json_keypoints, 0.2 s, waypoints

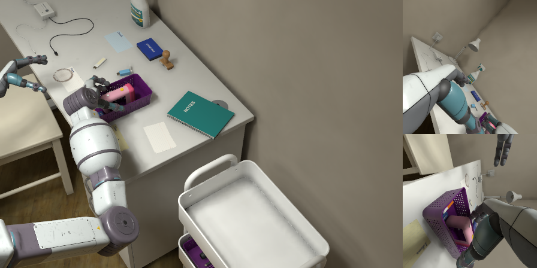R 744 321 88, 77 0 -64, 0 100 0, 108, tips 21 -6 153, 30 122 154, 6 122 155. L 559 479 170, 90 -40 -18, -42 -90 -8, 119, tips 21 13 152, 30 -130 154, 6 -130 154. Camera 211 -972 1521, 38 52 -77, 83 -56 3
{"right": {"points": [651.7, 321.4, 165.0, 743.7, 257.0, 88.1, 743.5, 385.3, 87.6], "thumb": [21.4, -6.3, 153.2], "index": [29.8, 122.5, 154.5], "middle": [5.8, 122.5, 154.7]}, "left": {"points": [451.6, 527.1, 191.8, 529.9, 416.0, 164.8, 588.5, 541.5, 175.4], "thumb": [21.4, 13.5, 151.9], "index": [29.9, -129.6, 153.6], "middle": [5.8, -130.1, 154.5]}}

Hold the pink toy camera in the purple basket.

{"right": {"points": [660.7, 321.1, 145.9, 752.9, 257.1, 69.0, 752.5, 385.4, 68.7], "index": [29.8, 122.2, 155.1], "middle": [5.8, 122.6, 154.7]}, "left": {"thumb": [21.3, 13.5, 151.9]}}
